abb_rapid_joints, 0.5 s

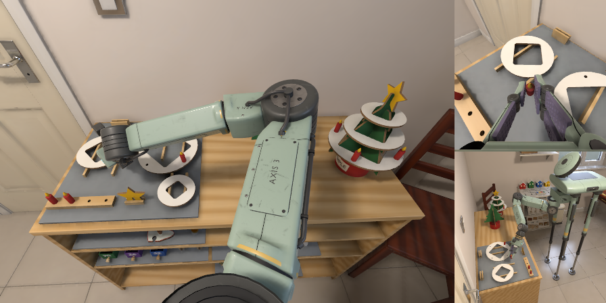R joints 28 104 -101 119 -126 50 65, 721 328 90, 52 46 -72, 70 -71 5, 15. Torso joints 603. Base. Head -3 46. Camera 237 -4 594, 70 -3 -72, -5 -100 0
MoveAbsJ [27.8,103.5,-100.7,119.3,-125.7,49.7,64.8], vmax, fine, tool0;
g_MoveTo 14.9;
Set_torso [603.3];
Set_base [0.0,0.0,0.0];
Set_head [-2.9,45.8];

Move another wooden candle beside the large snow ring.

MoveAbsJ [30.6,105.1,-104.7,102.9,-112.3,38.0,42.6], vmax, fine, tool0;
g_MoveTo 8.9;
Set_torso [604.2];
Set_base [0.0,0.2,0.0];
